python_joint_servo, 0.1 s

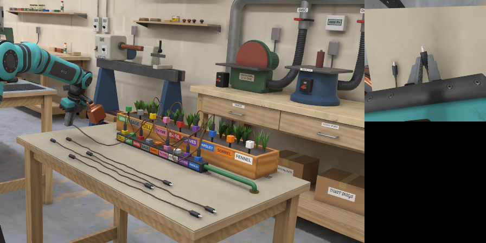R joints -21 20 86 19 68 103, 795 357 66, 0 33 -94, 100 3 2, 13. Camera -398 -1068 505, 81 55 -22, 57 -82 6
arm.servo_j([-0.369, 0.342, 1.500, 0.335, 1.187, 1.794])
arm.gripper.move(0.013)

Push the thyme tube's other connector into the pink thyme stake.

arm.servo_j([-0.393, 0.327, 1.395, 0.163, 1.284, 1.798])
arm.gripper.move(0.000)
